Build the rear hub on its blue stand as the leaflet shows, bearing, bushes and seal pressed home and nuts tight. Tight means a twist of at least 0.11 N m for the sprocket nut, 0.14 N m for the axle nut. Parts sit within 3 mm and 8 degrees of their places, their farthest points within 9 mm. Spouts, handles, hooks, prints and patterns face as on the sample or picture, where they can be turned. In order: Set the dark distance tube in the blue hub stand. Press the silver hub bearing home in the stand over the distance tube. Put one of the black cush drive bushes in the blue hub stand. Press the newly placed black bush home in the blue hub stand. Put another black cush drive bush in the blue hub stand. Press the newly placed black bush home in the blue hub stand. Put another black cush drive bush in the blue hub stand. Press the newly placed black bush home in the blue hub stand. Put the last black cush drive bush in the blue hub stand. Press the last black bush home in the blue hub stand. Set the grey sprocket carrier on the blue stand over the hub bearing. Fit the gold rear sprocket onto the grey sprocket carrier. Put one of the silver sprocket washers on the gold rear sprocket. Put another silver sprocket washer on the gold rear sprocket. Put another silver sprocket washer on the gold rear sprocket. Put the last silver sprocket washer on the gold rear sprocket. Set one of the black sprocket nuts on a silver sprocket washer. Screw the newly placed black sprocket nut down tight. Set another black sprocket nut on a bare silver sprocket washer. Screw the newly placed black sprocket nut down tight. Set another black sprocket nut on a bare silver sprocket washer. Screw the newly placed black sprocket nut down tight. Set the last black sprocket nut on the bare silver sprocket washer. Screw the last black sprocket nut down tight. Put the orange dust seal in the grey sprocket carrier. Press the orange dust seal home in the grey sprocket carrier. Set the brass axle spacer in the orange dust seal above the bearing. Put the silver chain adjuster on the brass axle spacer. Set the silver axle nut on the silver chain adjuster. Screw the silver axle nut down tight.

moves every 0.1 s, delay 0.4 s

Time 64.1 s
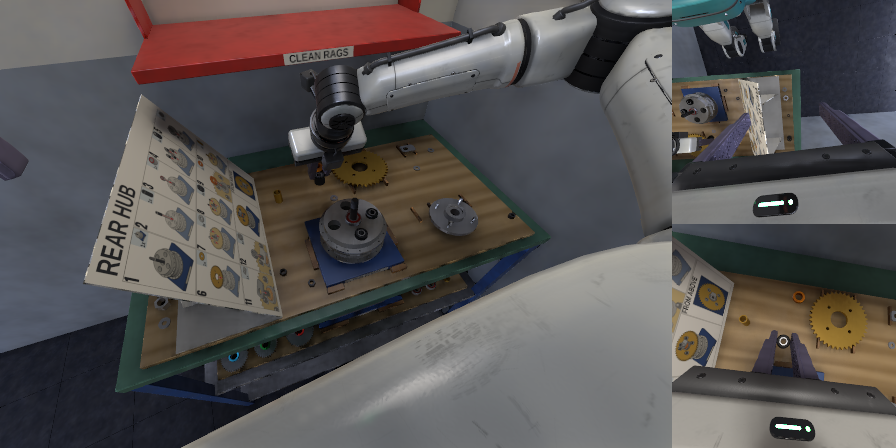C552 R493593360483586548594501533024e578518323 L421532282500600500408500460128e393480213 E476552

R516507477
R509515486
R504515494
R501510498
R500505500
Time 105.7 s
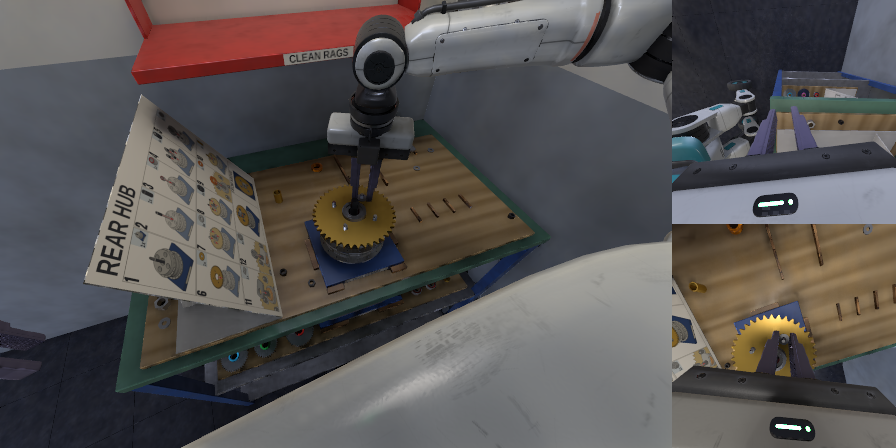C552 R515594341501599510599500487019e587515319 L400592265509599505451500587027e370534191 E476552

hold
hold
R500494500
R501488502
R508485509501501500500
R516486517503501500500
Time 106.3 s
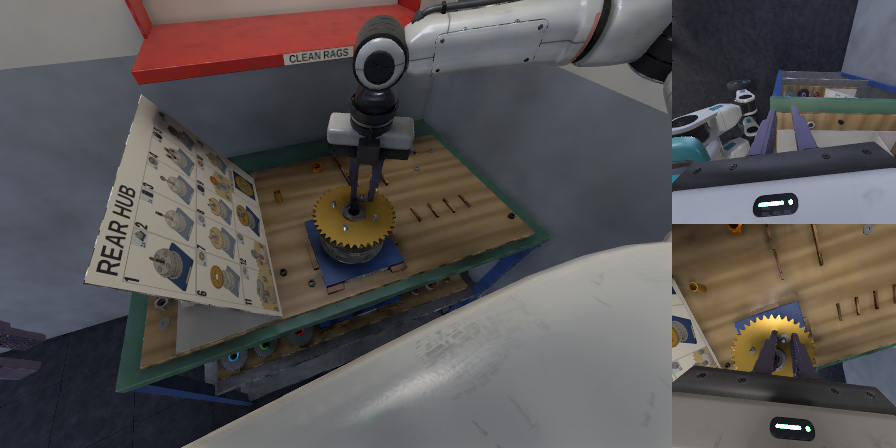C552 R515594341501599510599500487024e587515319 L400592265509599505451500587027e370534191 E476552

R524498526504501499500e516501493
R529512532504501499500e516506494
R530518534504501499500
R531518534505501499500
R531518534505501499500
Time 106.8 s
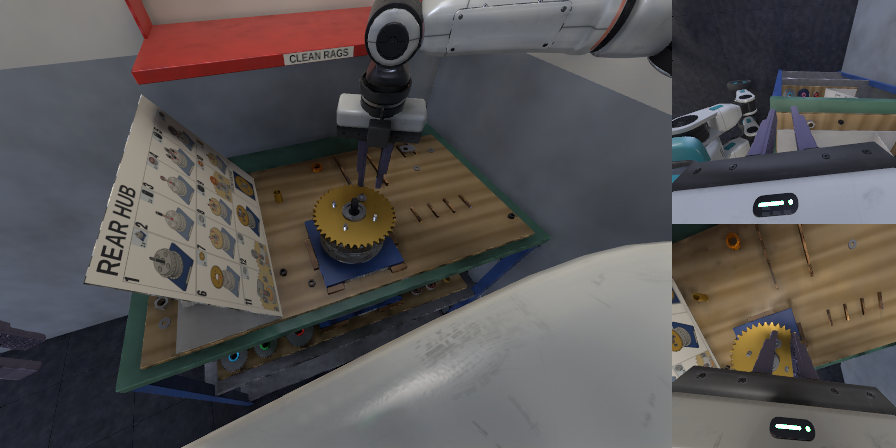C552 R522588348502599514599500485024e592514317 L400592266509599505451500587027e370534191 E476552

R531518534505501499500
R531518534505501499500
R531517534505501499500e508508496
R530517534505501499500e504505498
R529517535505502500509
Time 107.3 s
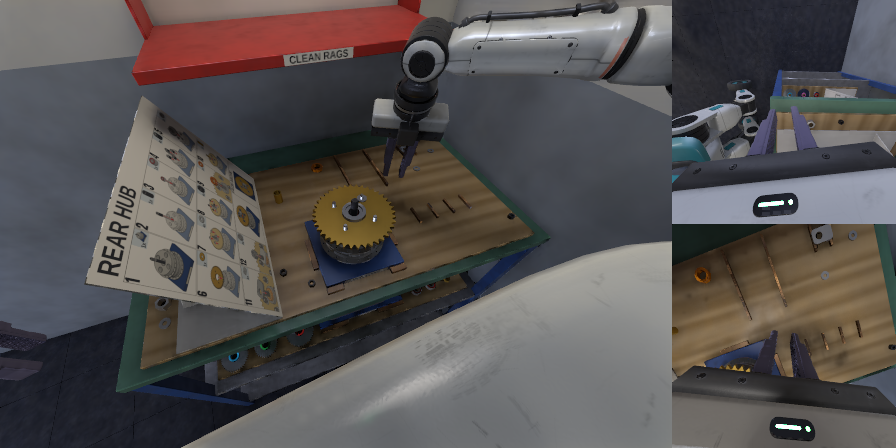C552 R539599367504598522599500483024e600521314 L400592265509599505451500587027e370534191 E476552

R528517537504501500500
R526516539
R520516536502500499500
R515517530
R509519520
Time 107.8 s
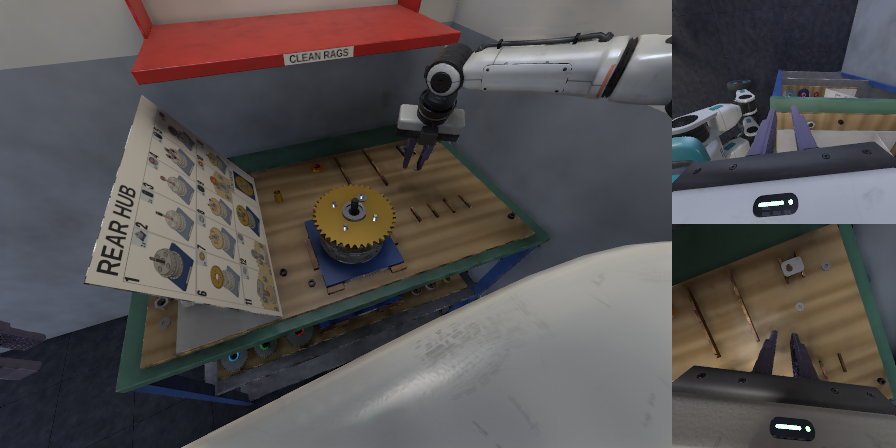C552 R554607385505596528598500481024e602525313 L400592266509599505451500587027e370534191 E476552

R504520510
R501516504
R500510501
R500505500
hold
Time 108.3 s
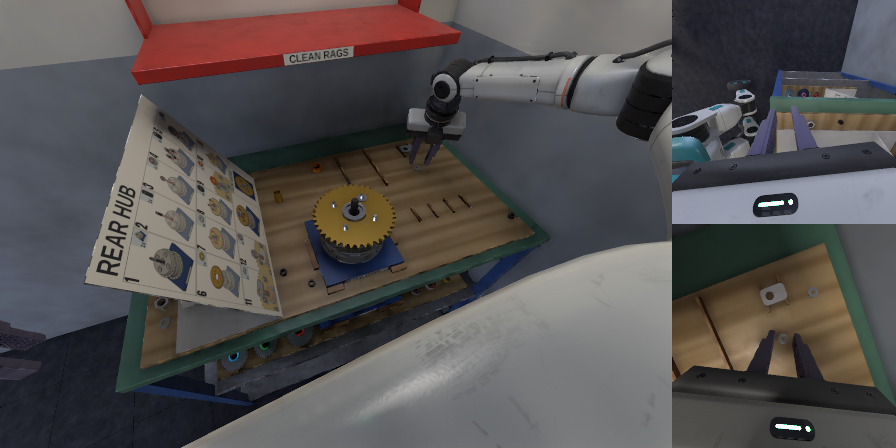C552 R564619400506595530598500481033e595532318 L400592265509599505451500587027e370534191 E476552

hold
hold
hold
R500501500500500500482
Re498496501
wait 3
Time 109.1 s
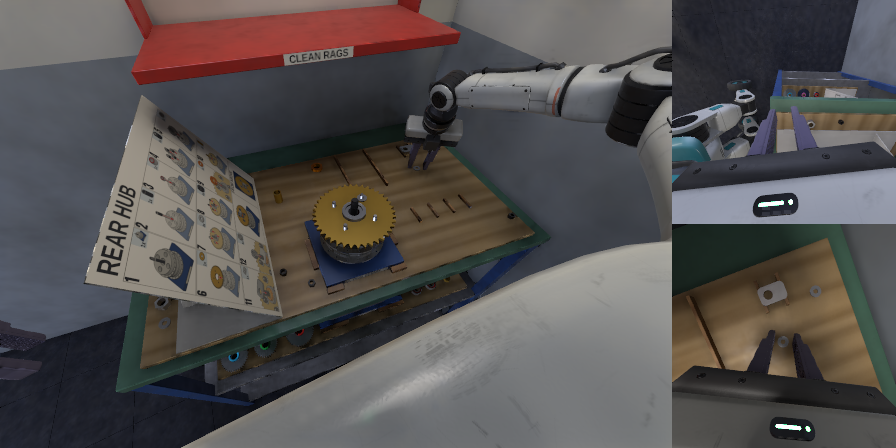C552 R564621401506595531598500481033e595533318 L400592266509599505451500587027e370534192 E476552

hold
R500495499499500500495
R499487498499501500500
R496476491500506500500
R492470481500511500500
R487472469500517500500
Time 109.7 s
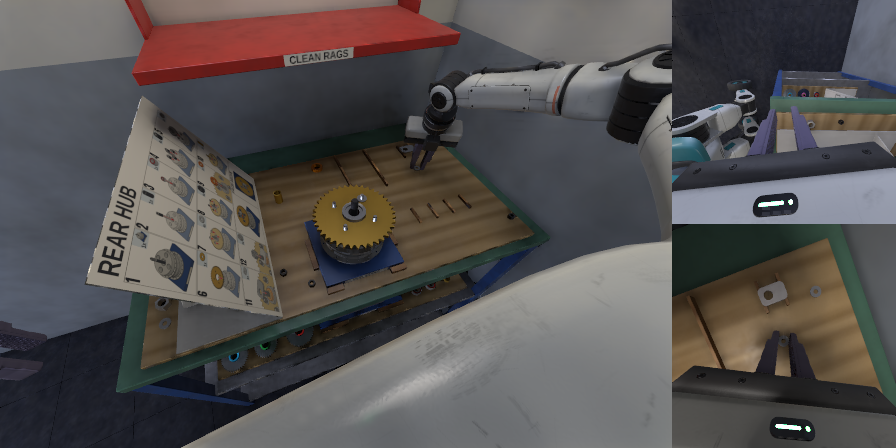C552 R564621401506595530598500481018e594532318 L400592265509599505451500587027e370534191 E476552

R483478460500523500500
R481481456499525500500
R480481455499525500500e496486500
R478482455499525500500e490485503
R476483455499526500500
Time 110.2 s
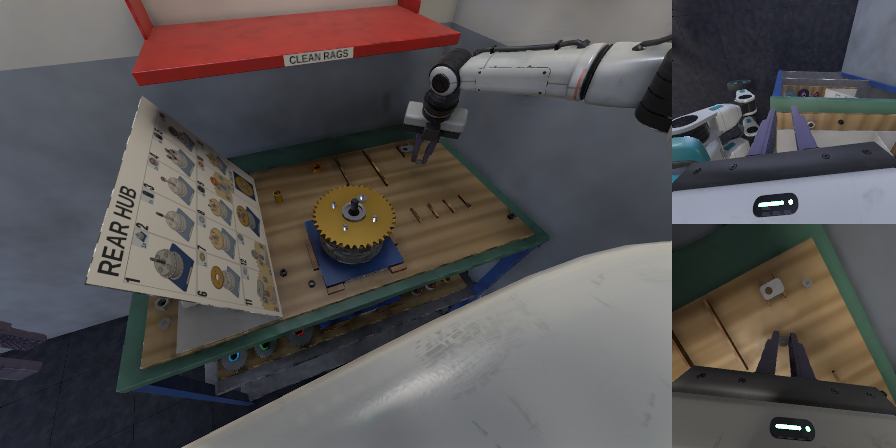C552 R559608390512595529592500461018e599525315 L400592265509599505451500587027e370534191 E476552

R475484456499526500500
R474484456498526500500
R473484456498525500500
R472485456499525500500e477487507
R472485456499526500500e476486506
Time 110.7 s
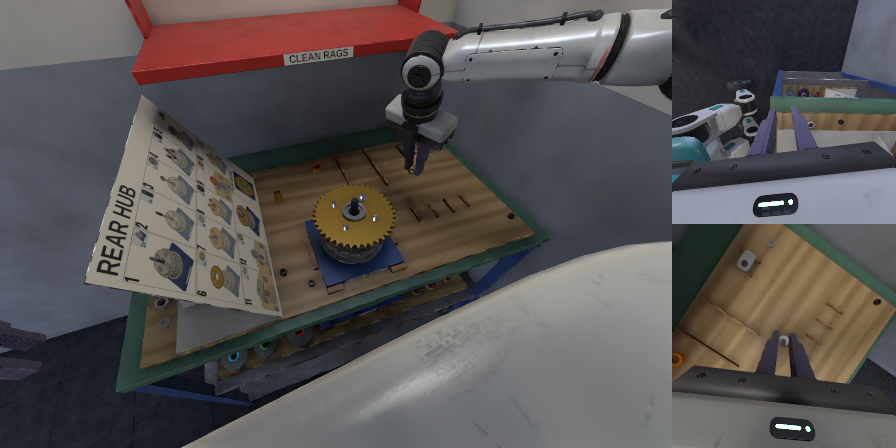C552 R547597365524595521563501423018e595518316 L400592266509599505451500587027e370534191 E476552

R473485457499526500500e477487505
R474485459499524500500
R476488462499522500500
R481498470499517501500
R488507480499512501500
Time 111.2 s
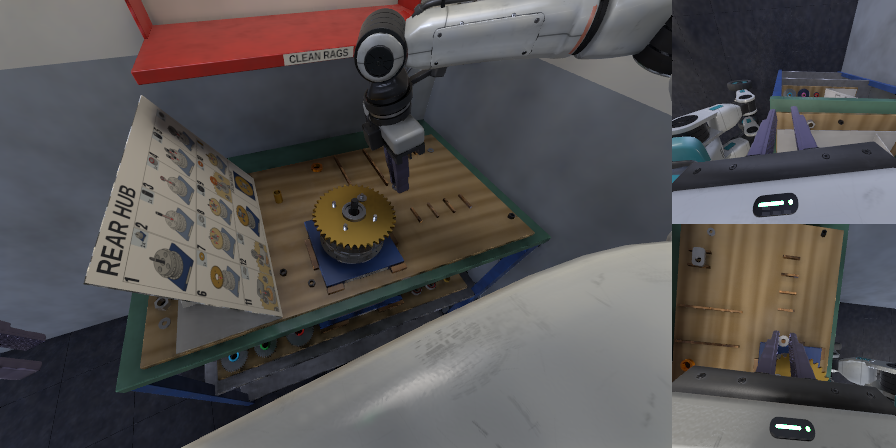C552 R532589341530595507519501402018e583511320 L400592266509599505451500587027e370534191 E476552

R494511489499507500500
R497510496
hold
hold
hold
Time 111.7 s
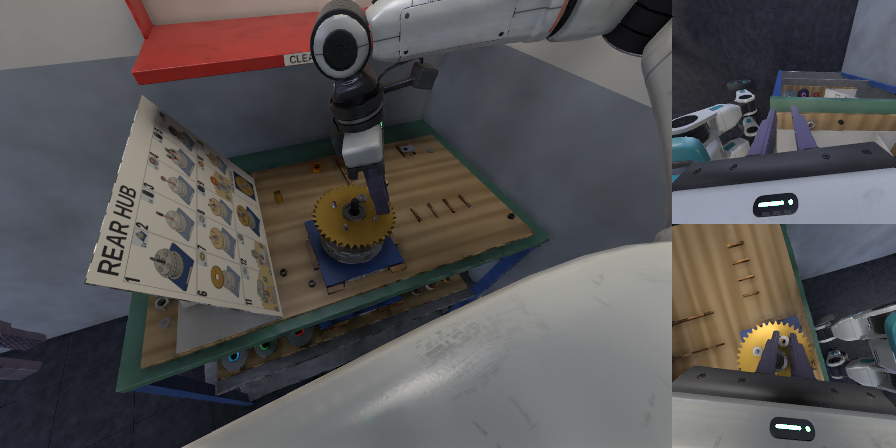C552 R522587325531595496487500401018e575510321 L400592265509599505451500587027e370534191 E476552

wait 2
R500503501
R499505502
R499507501
R500508500
R500507500
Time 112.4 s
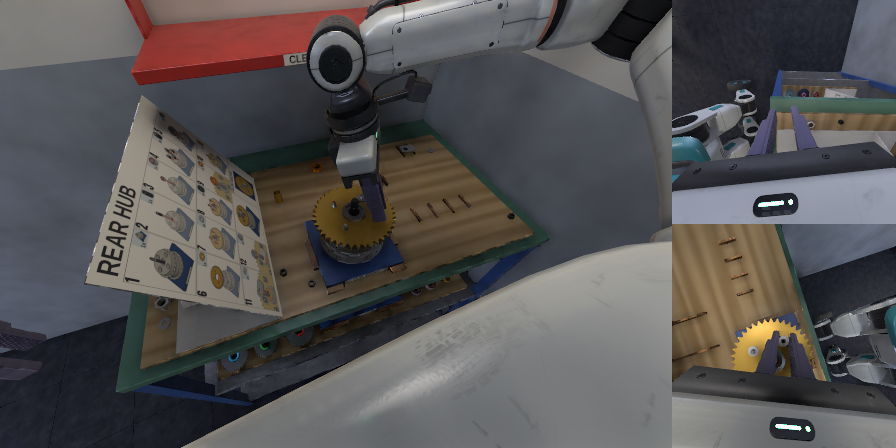C552 R522589325531595496486500401018e575511322 L400592265509599505451500587027e370534191 E476552

R500506500
hold
hold
hold
R500500500500500500510
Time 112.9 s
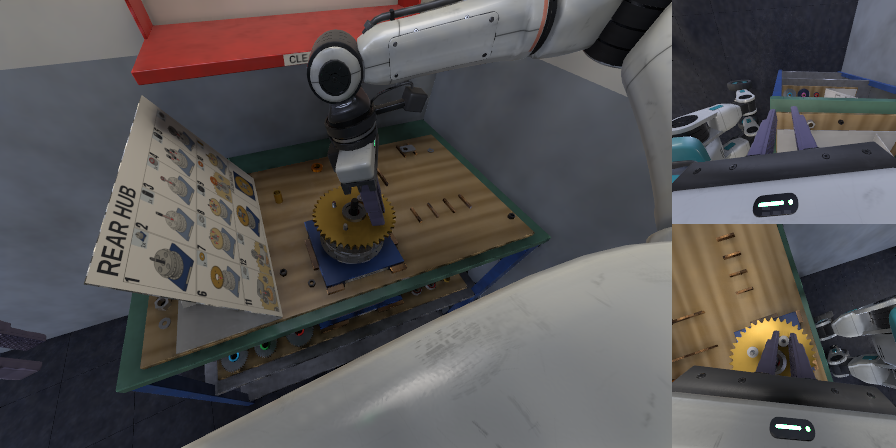C552 R522592325531595496486500401018e574513322 L400592265509599505451500587027e370534191 E476552

R500500500500500500506
hold
hold
hold
hold
hold
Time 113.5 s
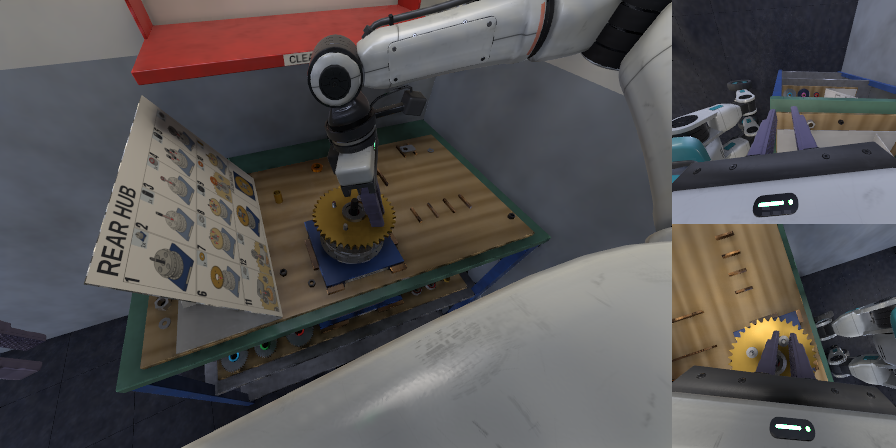C552 R522593325531595496486500401024e574513322 L400592265509599505451500587027e370534191 E476552

hold
R500493500e501493498
R502486502500499500500
R508482512500493499500
R516483524500486498500
R523494534500480497500
R528506541500475497500
R530512543501473496500e519507496
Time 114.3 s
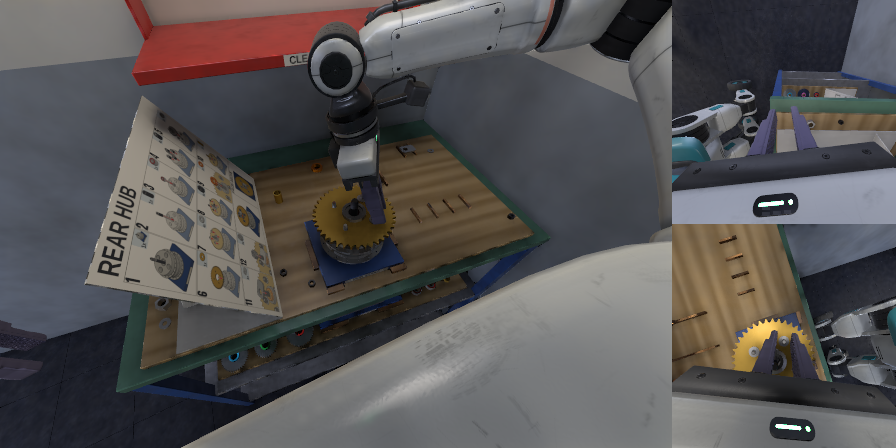C552 R523589326531595496488500401024e575511322 L400592266509599505451500587027e370534191 E476552

R529512543502473496500e520505494
R529511544502474497500e522507493
R529511544502474497500
R530511543503473497500
R530511543503473497500
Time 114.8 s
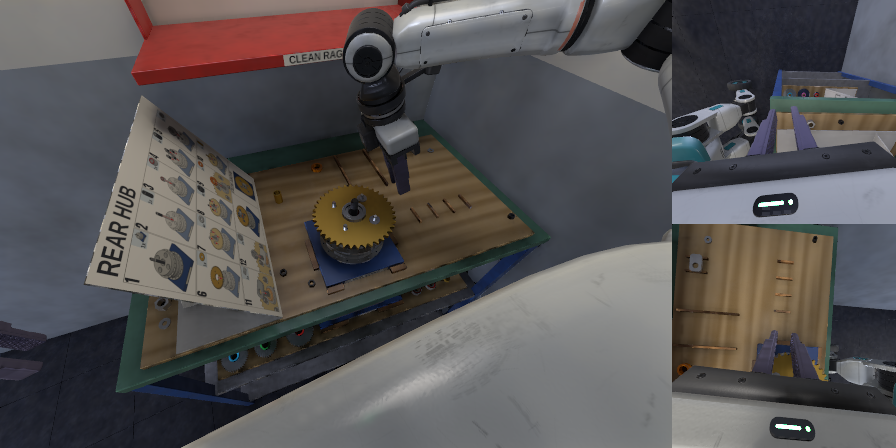C552 R538590349535593513536500407024e585513319 L400592265509599505451500587027e370534191 E476552

R529511543503473497500
R529511544504473498500e524510487
R529512544504474498500
R528512544504475499500
R526514544503478499500
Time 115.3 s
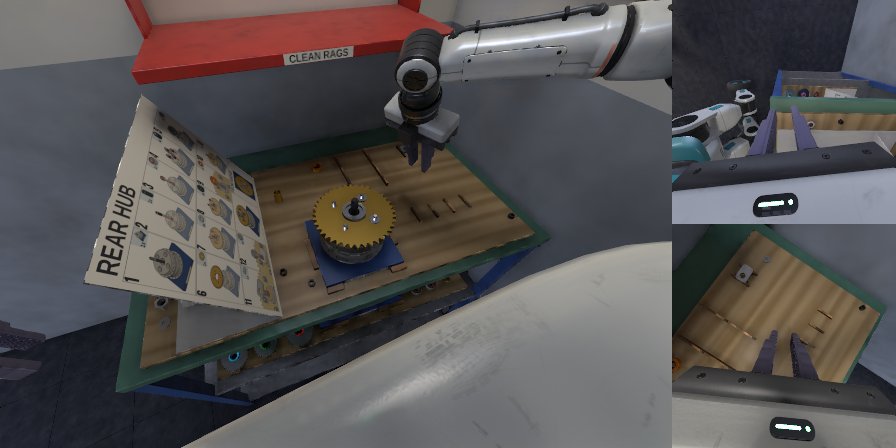C552 R555596373528590533577499436024e599519314 L400592266509599505451500587027e370534191 E476552

R524515545503482500509
R520518546503488500500
R518521547502493500500
R514522546501496500500
R512521542
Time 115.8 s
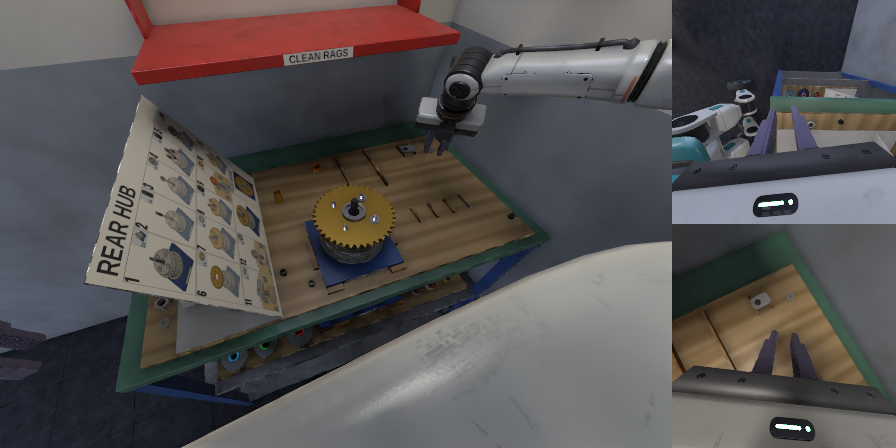C552 R571604398513588547597500474024e607525309 L400592265509599505451500587027e370534191 E476552

R508521532501500501500
R504521522
R501517512
R499512504
R499506501
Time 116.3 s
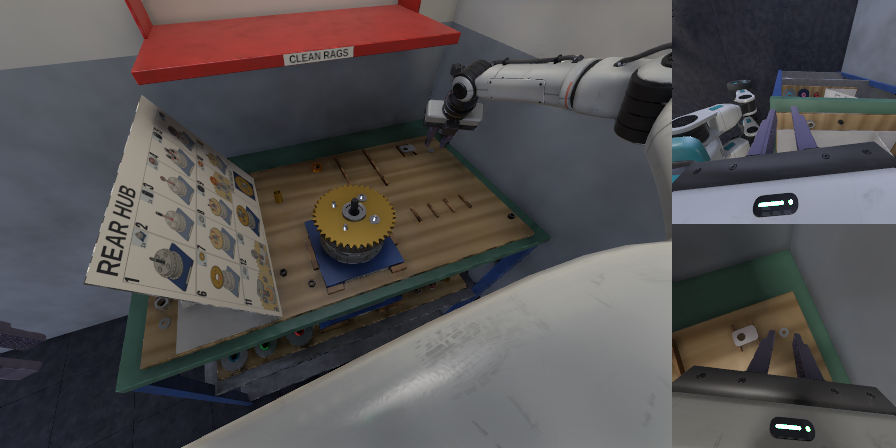C552 R580615420510587548598499481033e593534319 L400592265509599505451500587027e370534191 E476552

hold
hold
hold
hold
R499502500500500500482
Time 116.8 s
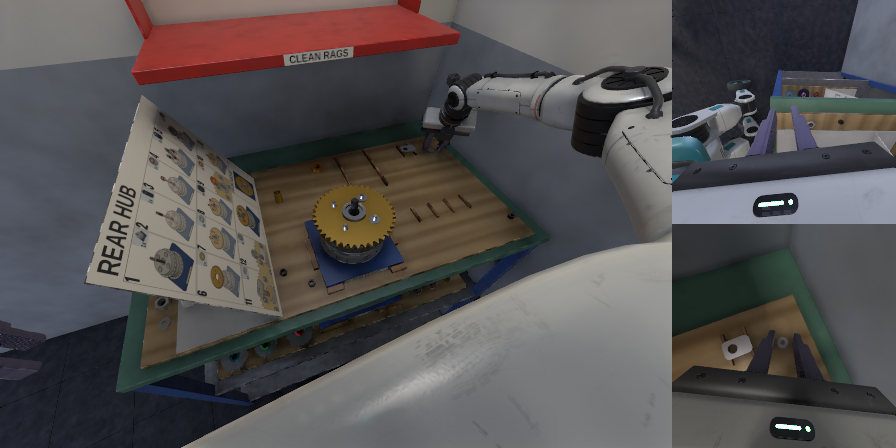C552 R580621424510587549598500481033e589538321 L400592266509599505451500587027e370534192 E476552

hold
hold
hold
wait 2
R500502500500500500495
hold
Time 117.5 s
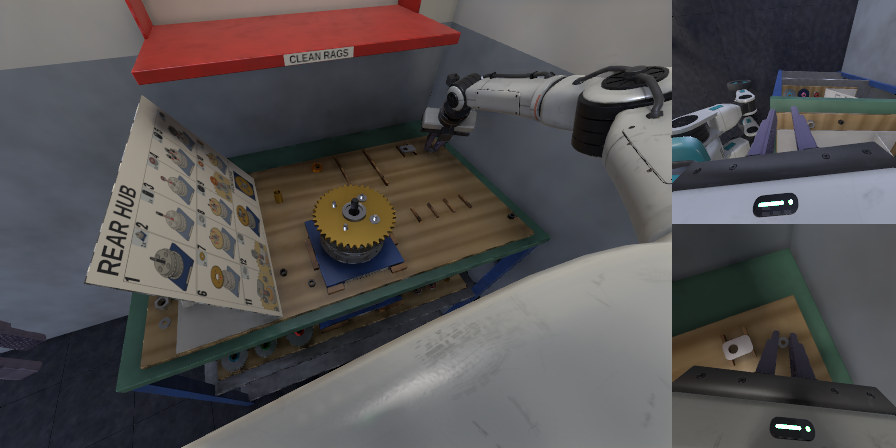C552 R580621424510586550598500481018e589538321 L400592266509599505451500587027e370534191 E476552

hold
R500495499
R498488496
R492481484499501501500
R485478471499502501500
R480480461500503500500
R477483456500503500500
R475483454499503500500
R475481454499504500500e514487488
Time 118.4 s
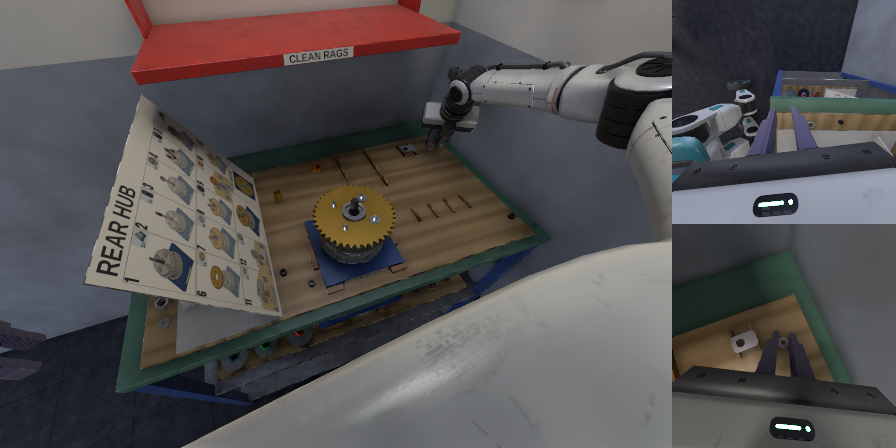C552 R577613417510587549598500480018e596532317 L400592265509599505451500587027e370534191 E476552

R476478456499504500500
R476477456499503500500
R475476456499503500500
R476476457499504500500
R476476457498503500500
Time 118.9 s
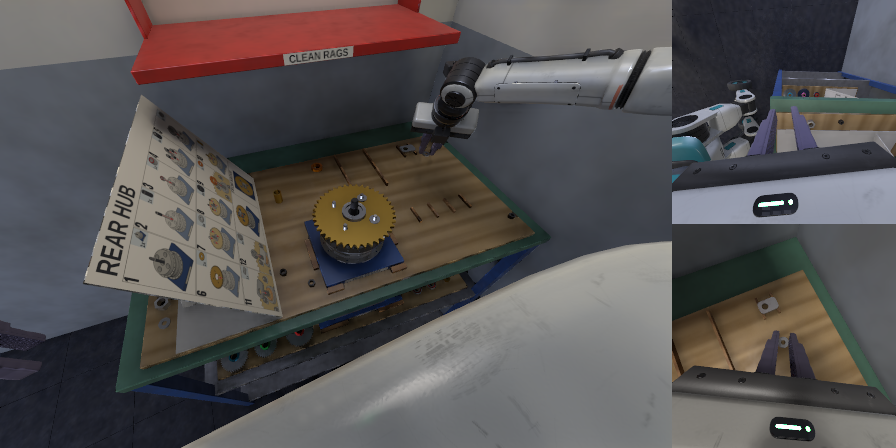C552 R563602392513586549597500474018e607525309 L400592265509599505451500587027e370534191 E476552

R475476457498503500500
R473478457499504500500
R471480457e482482509
R469483457499503499500e476478512
R467487458499504500500
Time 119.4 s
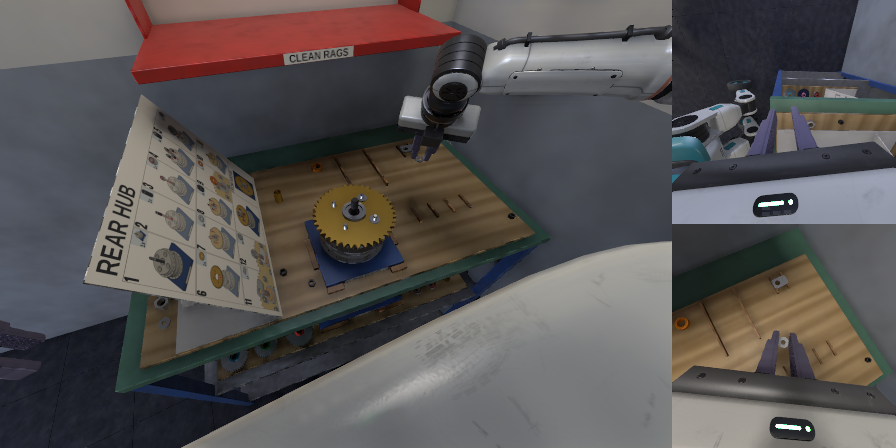C552 R550589369515586548595501468018e608521307 L400592266509599505451500587027e370534191 E476552

R463491459499504500500
R461494460499503500500
R460497461499503500500e449482515
R459500463499503500500e445483512
R461503465499503500500e445488509
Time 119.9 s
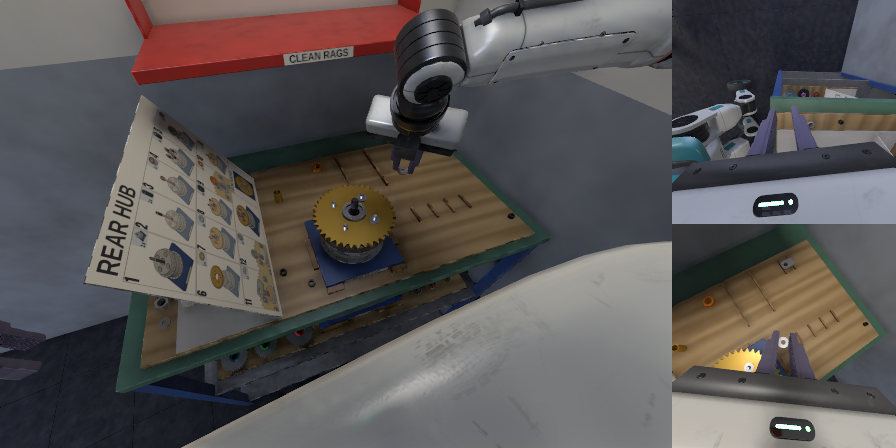C552 R532580346519586547593500462018e593511314 L400592265509599505451500587027e370534191 E476552

R464506468499502500500
R474514478499502501500
R485521487
R494519495
R499512499
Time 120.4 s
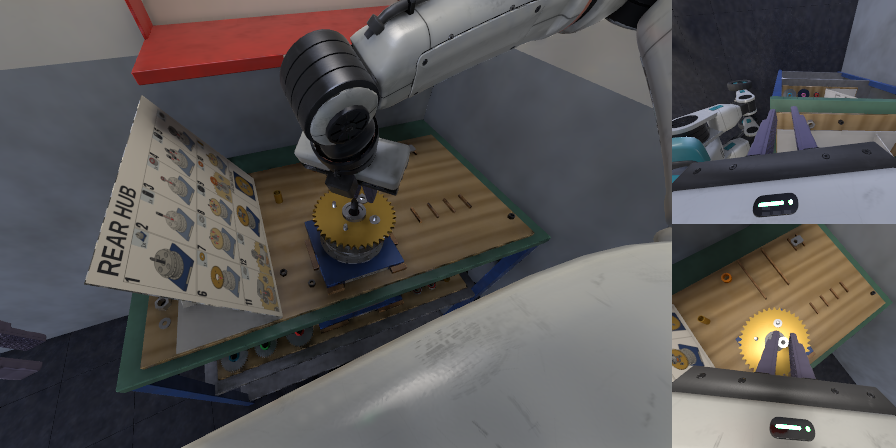C552 R512580327522586546590500457018e569504320 L400592266509599505451500587027e370534191 E476552

R500505500
hold
hold
hold
hold
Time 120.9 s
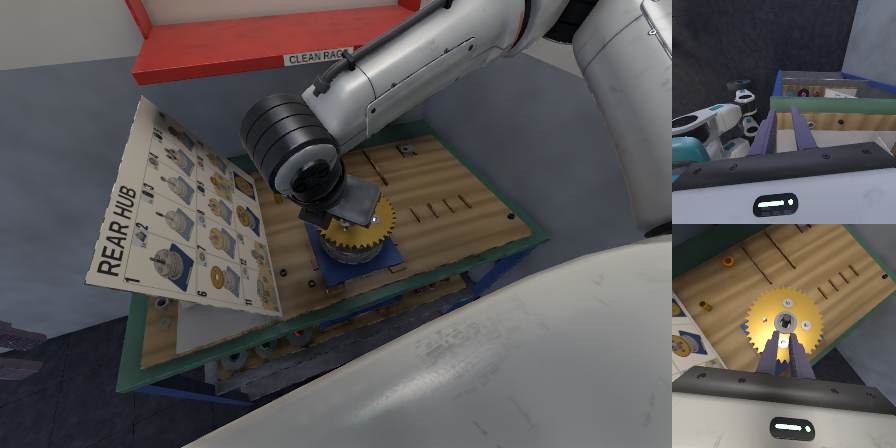C552 R506588322522587545590500456018e557507322 L400592265509599505451500587027e370534191 E476552

R501502500
R501505499
R500507499
R500508500
R500507500
R500506500
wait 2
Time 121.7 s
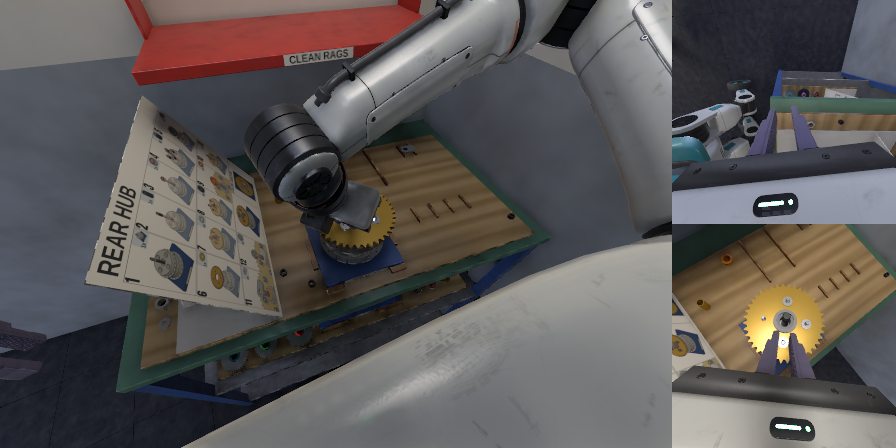C552 R506591322522587545590500456018e556509323 L400592265509599505451500587027e370534191 E476552

hold
R500500500500500500510
R500500500500500500506
hold
hold
hold
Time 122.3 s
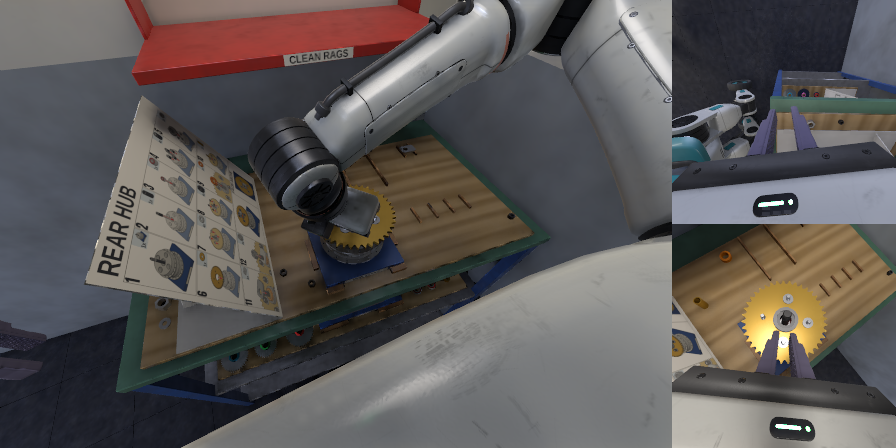C552 R507593322522587545590500456018e556510323 L400592265509599505451500587027e370534191 E476552

hold
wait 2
R500494500
R501487501
R507479503498500501500
R515473508495500502500
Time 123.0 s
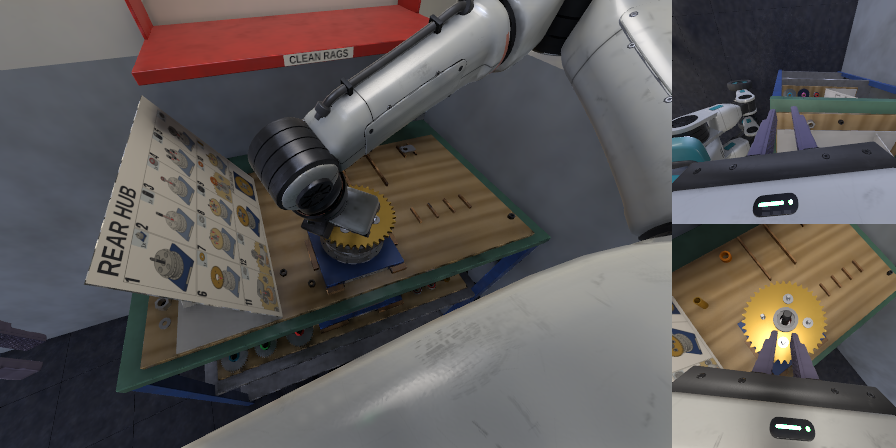C552 R507593322522587545590500456024e556510323 L400592265509599505451500587027e370534191 E476552

R527474513492500504500e555495491
R535479517490500505500e566502487
R539486520488500505500e567513484
R540492521487500506500e561518480
R541499521487500506500
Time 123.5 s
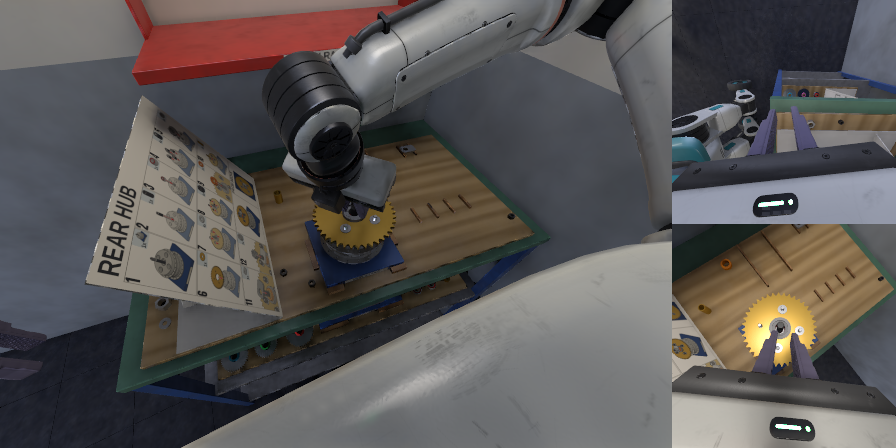C552 R513581326518591538590500456024e572506320 L400592265509599505451500587027e371534191 E476552

R541506520488500505500
R538512519489500504500
R533514517490500504500
R527512514492500504500
R521510511494500503500
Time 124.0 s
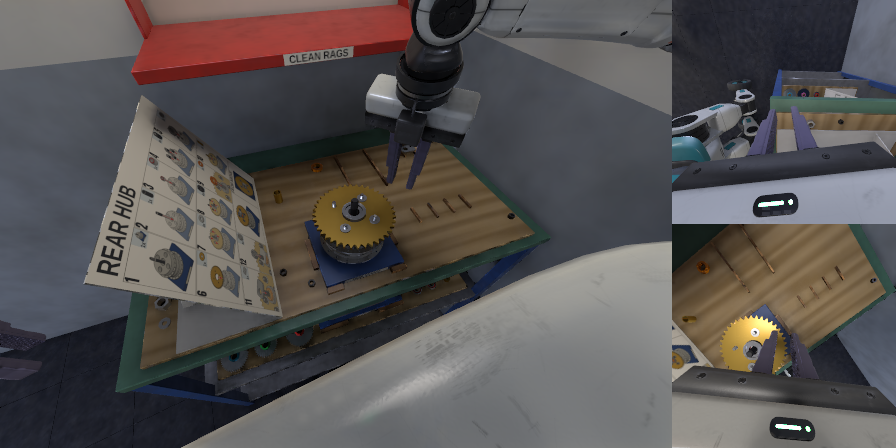C552 R536578337507599515590501456024e604516309 L400592266509599505451500587027e370534191 E476552

R514507507497500501500
R508505504498500500500
hold
hold
hold
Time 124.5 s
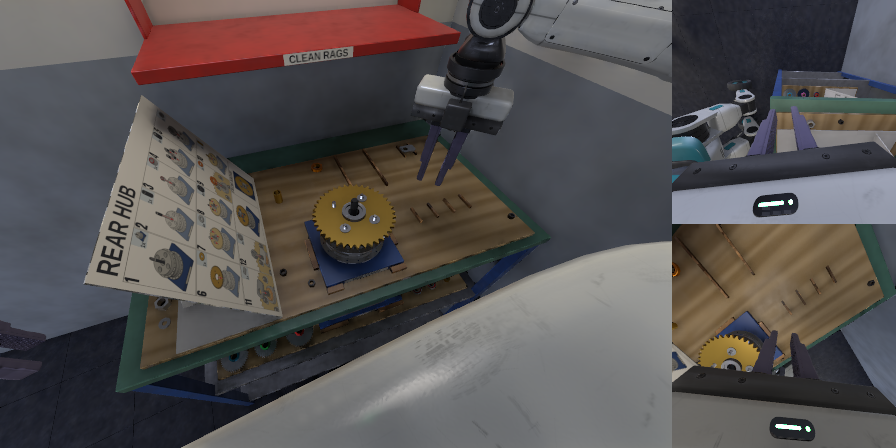C552 R549584343500600501590500456024e612523304 L400592265509599505451500587027e370534191 E476552

B500500495
B501500481
R501500500 B502500463
L501500501 B503500453
B503500455
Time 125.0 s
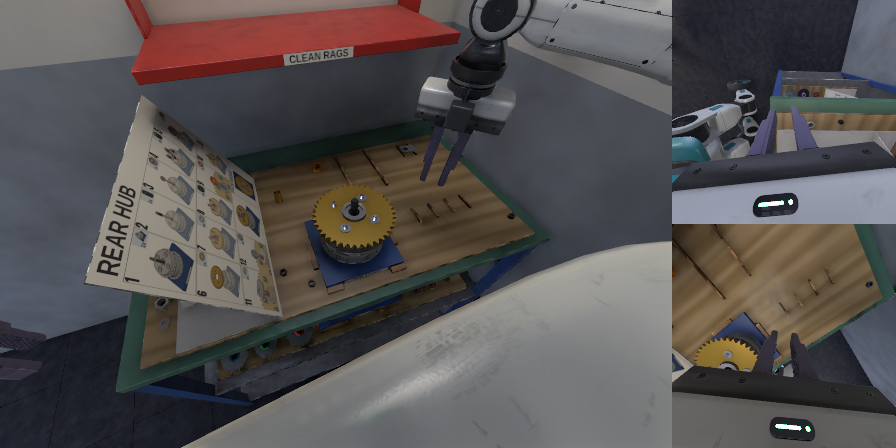C552 R550585344500600500590500456024e613524303 L400592266509599505451500587027e370534191 E476552

R500500500 B502500467
B500500485
R499500500 L499500499
hold
hold
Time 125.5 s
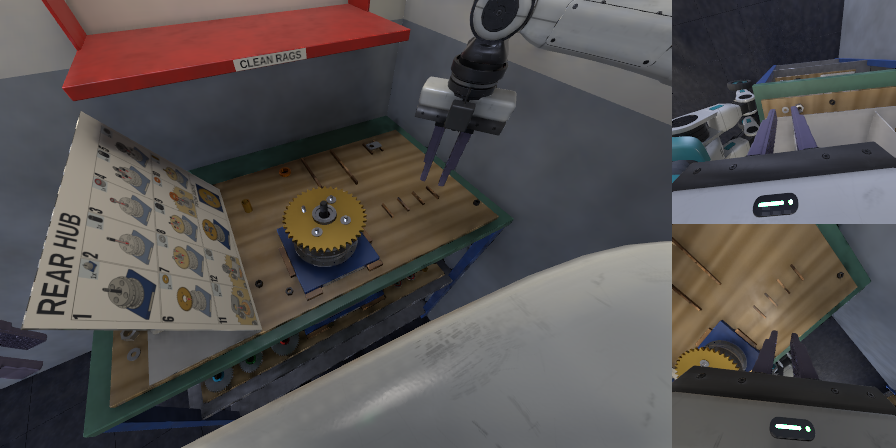C552 R550585344500600500590500456024e613524303 L400592266509599505451500587027e370534192 E476552

hold
hold
hold
L502505501
L505513502
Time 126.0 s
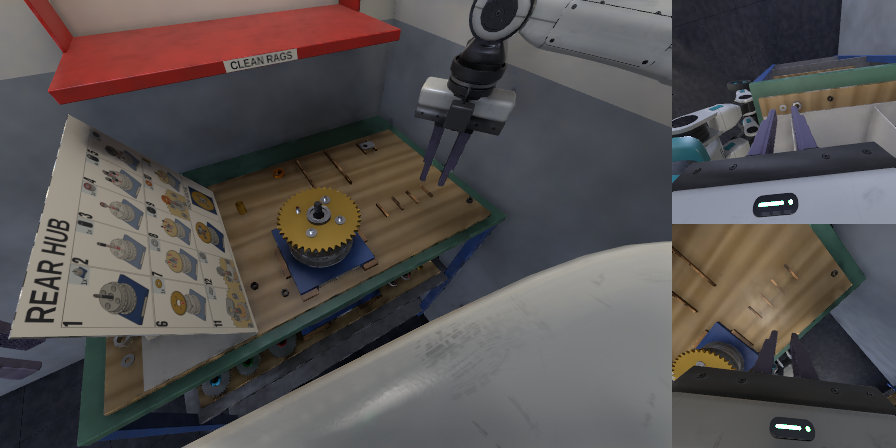C552 R550585344500600500590500456024e613524303 L400592266509599505451500587027e370534191 E476552

L510525504
L514536505500501500500
L516542505
L516542506
L512536505501501500500
L508528503
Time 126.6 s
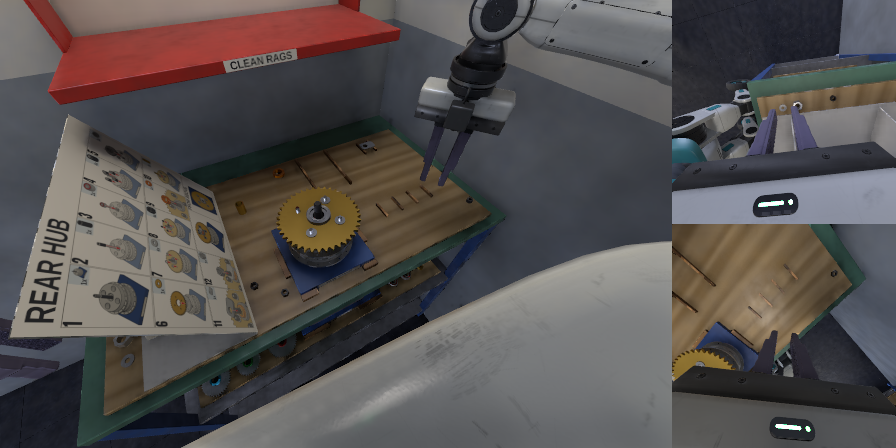C552 R550585344500600500590500456024e613524303 L402598267509599505451500587027e370536193 E476552

L505519501
L502512500
hold
hold
hold
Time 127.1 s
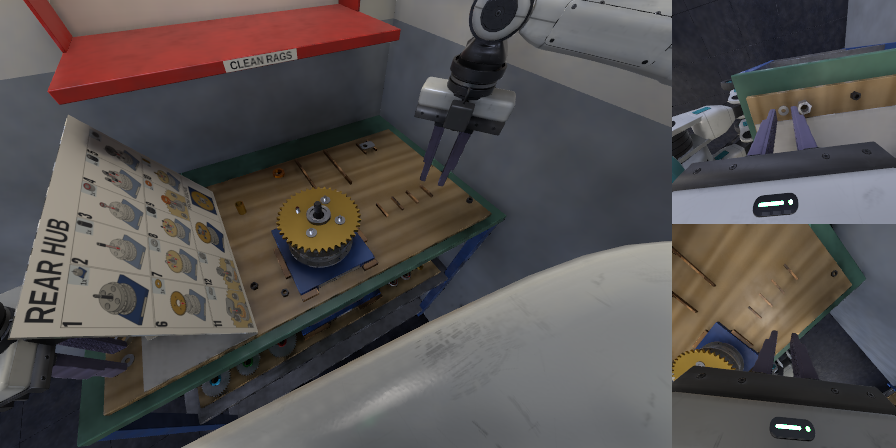C552 R550585344500600500590500456024e613524303 L410620269509599505453500588027e370543199 E476552

hold
hold
L500501500500500500473
hold
hold
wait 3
